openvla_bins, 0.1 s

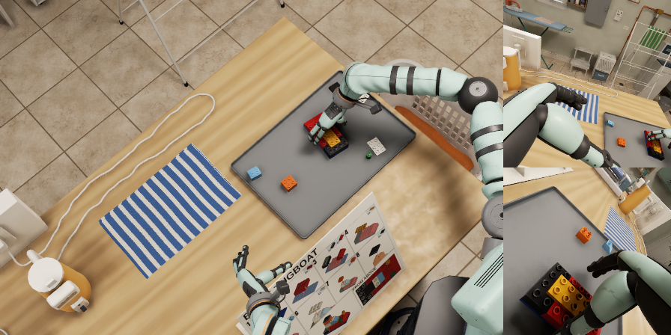R 213 -97 1815, 8 39 92, -84 53 -15, 81, tips 13 -11 103, 17 89 104, 3 90 105. L 30 188 1377, 46 -48 74, 89 25 -39, 81, tips 13 10 103, 18 -89 104, 3 -90 105. Base. Camera 1701, -8 -39 -92

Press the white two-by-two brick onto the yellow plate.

130 122 123 130 125 133 255 128 134 128 128 123 129 128 125 128 128 128 128 128 128 128 255 128 128 128 128 128 128 128 128 128 128 128 128
